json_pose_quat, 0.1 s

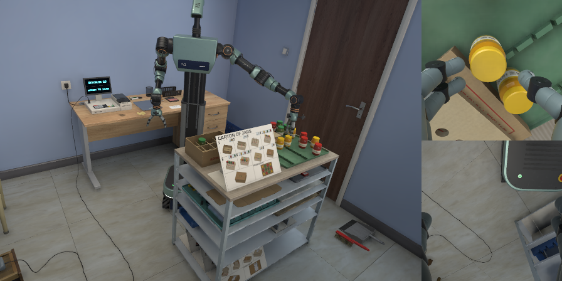R 98 -277 802, 0 1 -100, -9 100 1, 126, tips 0 -75 146, 12 74 147, -12 74 147. L 380 735 976, 9 -1 -100, 100 -3 9, 56, tips 0 37 145, 12 -36 147, -12 -36 146. Base. Camera 2192 175 1751, -90 0 -45, -4 100 9
{"right": {"position": [0.098, -0.277, 0.802], "rotation": [0.001, -0.043, 0.999, 0.004], "gripper": 0.126, "thumb": [0.000, -0.075, 0.146], "index": [0.012, 0.074, 0.147], "middle": [-0.012, 0.074, 0.147]}, "left": {"position": [0.380, 0.735, 0.976], "rotation": [0.033, 0.717, 0.696, 0.030], "gripper": 0.056, "thumb": [0.000, 0.037, 0.145], "index": [0.012, -0.036, 0.147], "middle": [-0.012, -0.036, 0.146]}, "base": [0.000, 0.000, 0.000]}

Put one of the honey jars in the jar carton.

{"left": {"position": [0.380, 0.734, 0.976], "middle": [-0.012, -0.037, 0.146]}}
